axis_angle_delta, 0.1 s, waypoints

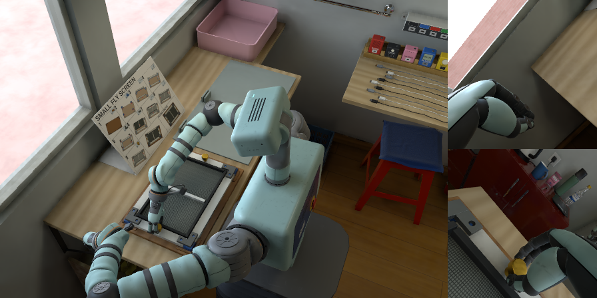R 405 65 58, 0 -1 -100, -7 100 -1, 21, tips 12 23 104, 18 57 105, 3 57 105. L 518 251 126, 9 0 -100, -100 1 -9, 0, tips 12 -35 104, 18 -42 105, 4 -41 105. Base. Camera -140 699 1384, 28 -60 -75, -91 -42 0

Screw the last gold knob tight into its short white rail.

right position: 0.0 -0.1 -0.1; rotation: 0.02 0.00 -1.00 27.7; gripper: 0.6; thumb: 0.2 1.4 -0.4; index: -0.1 -1.0 -0.3; middle: 0.0 -0.6 -0.2
left position: 0.0 0.0 0.0; rotation: 0.91 0.41 0.06 0.1; thumb: 0.1 -0.4 -0.1; index: 0.0 0.3 -0.1; middle: 0.0 0.1 0.0
base: 0.0 0.1 0.0
